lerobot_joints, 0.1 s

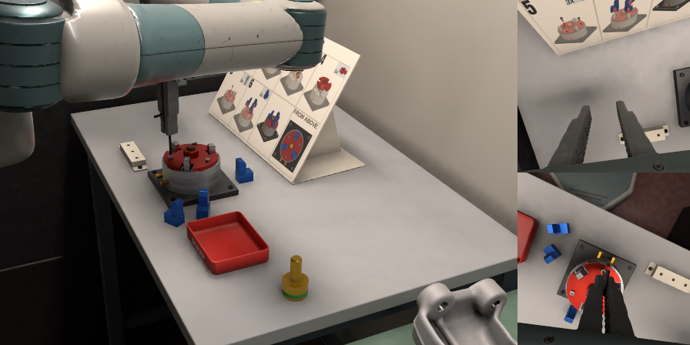R joints 81 -3 -93 95 -99 87 95, 476 157 144, 0 1 -100, -7 100 1, 4. L joints 66 52 -66 93 76 -95 -158, 629 379 147, 0 0 -100, -27 -96 0, 39. Torso joints 833. Base. Camera -148 -961 735, 53 70 -48, 80 -60 1
{"right_j1.pos": 81.4, "right_j2.pos": -3.1, "right_j3.pos": -93.5, "right_j4.pos": 95.4, "right_j5.pos": -99.0, "right_j6.pos": 87.5, "right_j7.pos": 95.0, "right_grip.pos": 3, "left_j1.pos": 66.2, "left_j2.pos": 51.9, "left_j3.pos": -65.9, "left_j4.pos": 93.4, "left_j5.pos": 75.8, "left_j6.pos": -95.5, "left_j7.pos": -157.8, "left_grip.pos": 31, "t1.pos": 833.0, "forward.pos": 0.0, "left.pos": 0.0, "turn_left.pos": 0.0}

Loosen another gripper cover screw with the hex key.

{"right_j1.pos": 79.9, "right_j2.pos": -3.2, "right_j3.pos": -91.8, "right_j4.pos": 95.3, "right_j5.pos": -100.4, "right_j6.pos": 89.6, "right_j7.pos": 128.5, "right_grip.pos": 0, "left_j1.pos": 66.2, "left_j2.pos": 51.9, "left_j3.pos": -65.9, "left_j4.pos": 93.4, "left_j5.pos": 75.8, "left_j6.pos": -95.4, "left_j7.pos": -157.8, "left_grip.pos": 31, "t1.pos": 833.0, "forward.pos": 0.0, "left.pos": 0.0, "turn_left.pos": 0.0}
